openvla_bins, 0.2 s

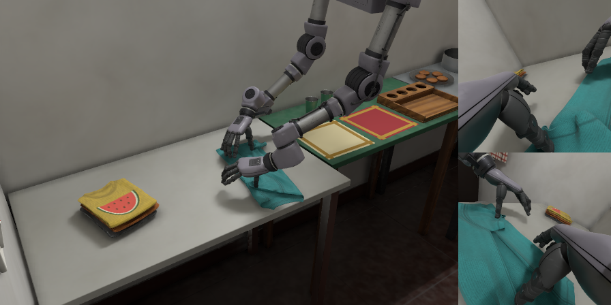R 51 -5 1670, 6 96 26, -66 23 -71, 96, tips 15 -12 123, 26 105 124, 5 106 126, -16 106 122, -40 103 103. L 40 96 1497, -31 67 67, 94 30 13, 96, tips 15 12 123, 25 -101 126, 5 -106 125, -16 -106 122, -40 -102 103. Base. Camera 1703, -2 -85 -52

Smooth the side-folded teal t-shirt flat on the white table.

128 128 128 128 128 128 255 128 128 128 128 128 128 128 128 128 128 128 128 128 128 128 128 128 128 128 128 128 255 128 128 127 128 128 128 128 128 128 128 128 128 128 128 128 128 128 128
